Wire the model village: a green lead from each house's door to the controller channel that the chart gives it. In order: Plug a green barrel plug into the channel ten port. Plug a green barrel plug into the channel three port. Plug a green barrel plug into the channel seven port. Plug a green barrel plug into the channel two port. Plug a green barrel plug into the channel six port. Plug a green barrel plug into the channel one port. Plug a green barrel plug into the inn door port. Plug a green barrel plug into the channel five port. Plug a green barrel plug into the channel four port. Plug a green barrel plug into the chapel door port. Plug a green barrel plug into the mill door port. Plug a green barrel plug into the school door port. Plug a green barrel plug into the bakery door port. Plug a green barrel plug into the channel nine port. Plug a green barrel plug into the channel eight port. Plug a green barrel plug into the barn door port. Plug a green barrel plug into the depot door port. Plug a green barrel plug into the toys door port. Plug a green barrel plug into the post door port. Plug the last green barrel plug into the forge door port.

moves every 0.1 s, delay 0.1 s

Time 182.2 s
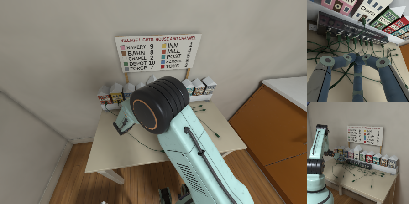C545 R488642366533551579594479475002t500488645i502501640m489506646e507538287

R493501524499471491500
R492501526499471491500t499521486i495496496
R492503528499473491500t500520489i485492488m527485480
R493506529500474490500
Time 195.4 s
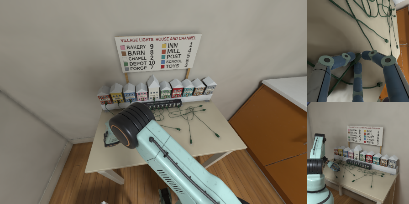C545 R489669336571557541569453446014t500487646i514508647m486508648e488561288

Rt500507496i487493492m514491491
hold
Ri493496496m510490493
Rt500507497m510489493
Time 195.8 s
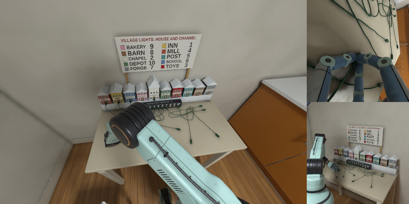C545 R490669336571557541569452446004t500488645i505503642m490509646e488561288

R500499499t500508496
R500494499t500507497
R499488499t500506497i499499499m508490494
R497483498t500504498i501501501m505491496
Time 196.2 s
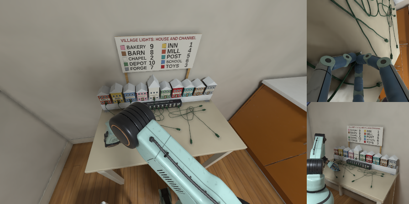C545 R490668335571557541569452446004t500488645i504502642m489508646e489559288

R497481498i502501501
R499487499m504491496
Rt500503499i503502502m502494498
hold
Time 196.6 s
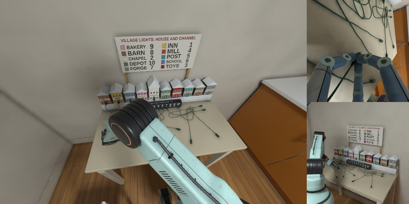C545 R489662335571557541569452446006t500487645i505503642m488507646e490555286

hold
R499493501500500501500
R499486502501499501500t500506497i496498498m506492496
R500480506503494502500t500509496i494496496m509490494
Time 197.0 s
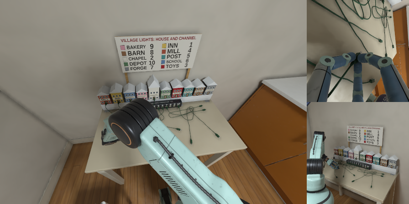C545 R489659335571557541570453446008t500486646i507504644m488507646e491553286

R499476511504487502500i494496496
R499475516505481501500t500510495i495497497m510489493
R498478522505476501500t500509496i497499499
R497482527505473501500t500512494i495497497m513488491
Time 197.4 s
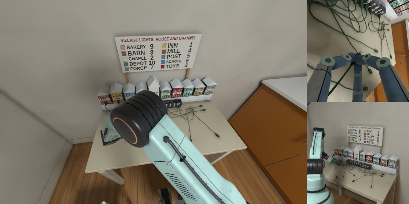C545 R488649342558556560581458460003t500487645i502501641m488507646e498542282

R497484530504473500500t500514493i493496495m516486489
R496487535503472501500t500516491i490494492m519484486
R496490540503472501500t500518490i488493491m521483484
R496494545502473500500t500520488i486492489m523482482
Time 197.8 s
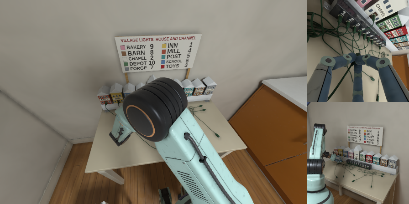C545 R485643356528553580592460494002t500488645i502501640m488507646e508535284

R494498550501473499500t500521487i486491488m524481480
R495503550501475498500
R495508548501479498500
R496510540502486499500
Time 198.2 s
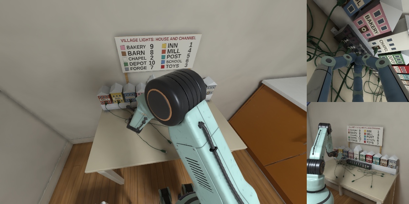C545 R482643377498551586586458528001t500488645i501501640m488507646e516537293

R497511532502493500500
R497509522
R498507514501500500500
R500504507501500500500t500518489i489493491m521482483
